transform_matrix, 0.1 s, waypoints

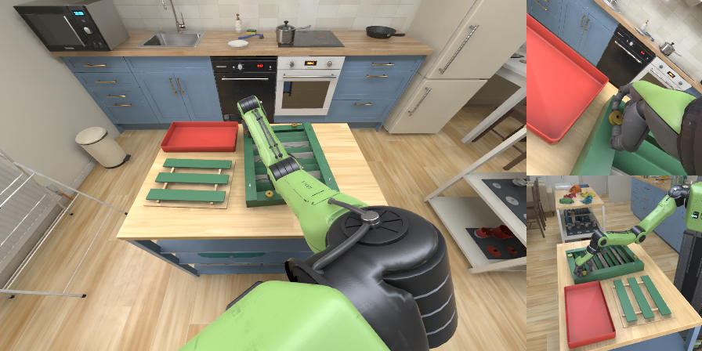R 701 -366 52, 0 0 -100, 87 -50 0, 13, tips 10 28 106, 25 67 108, 7 44 71, -10 42 64. Base. Head -35 52. Camera 112 -43 585, 51 -35 -79, -57 -82 0
matrix: 0.496 0.868 0.000 0.701 0.868 -0.496 -0.001 -0.366 -0.001 0.000 -1.000 0.052; gripper: 0.013; thumb: 0.010 0.028 0.106; index: 0.025 0.067 0.108; middle: 0.007 0.044 0.071; ring: -0.010 0.042 0.064
base: 0.000 0.000 0.000
head: -0.609 0.906

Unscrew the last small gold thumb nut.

matrix: 0.494 0.869 0.002 0.701 0.869 -0.494 0.001 -0.366 0.002 0.001 -1.000 0.052; gripper: 0.011; thumb: 0.020 0.030 0.105; index: 0.018 0.065 0.107
head: -0.608 0.906
